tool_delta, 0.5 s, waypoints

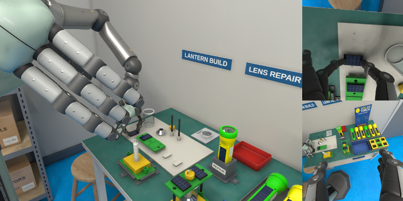R -74 103 273, 58 73 35, 48 3 -88, 126, tips 0 -75 145, 23 74 147, 0 74 147, -23 74 147. L -100 557 907, -1 100 -1, 80 1 60, 37, tips 0 29 145, 23 -99 132, 0 -26 146, -23 -100 132. Base. Camera 587, -1 41 91, 100 2 0

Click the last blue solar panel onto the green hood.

R500500500 L500500496499500500479t500492498i500510507m500511498r500509507 B500500500
